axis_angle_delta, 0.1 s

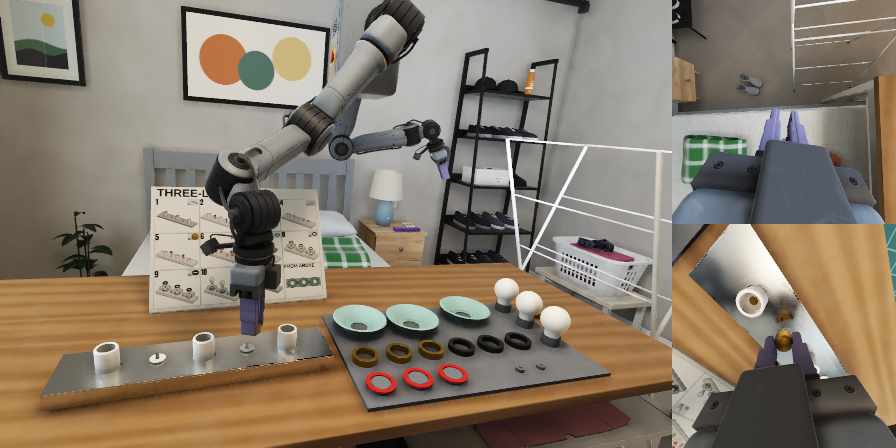R -251 -605 87, 0 0 -100, -22 -98 0, 24. L 437 301 271, 47 13 -87, -4 -99 -17, 14. Base. Camera -189 -1232 446, 12 96 -26, 99 -10 8

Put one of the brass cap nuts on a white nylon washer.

right position: -1.2 0.3 -1.4; rotation: -0.05 0.10 0.99 2.4; gripper: 2.0
left position: 0.0 0.0 0.0; rotation: 0.76 -0.59 0.29 0.1
base: 0.0 0.0 0.0
